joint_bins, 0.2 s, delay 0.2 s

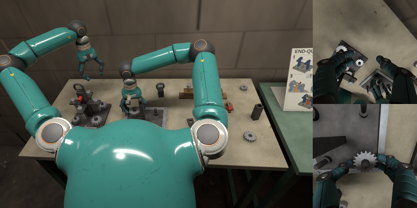R joints 136 35 -92 105 108 -73 4, 395 65 892, 0 2 -100, 0 100 2, 56, tips 0 -37 145, 12 37 147, -12 36 146. L joints 139 79 -97 93 -67 93 -14, 528 277 1011, 0 0 -100, 57 -82 0, 53, tips 0 36 146, 12 -34 147, -12 -34 147. Torso joints 378. Base. Camera -260 -136 1571, 71 10 -70, 7 -100 -7

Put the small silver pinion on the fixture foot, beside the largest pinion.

132 149 130 138 134 122 126 125 128 128 128 128 128 128 128 128 128 126 105 129 118 129 122 139 109 128 128 128 128 128 128 128 128 128 128 128 128 128
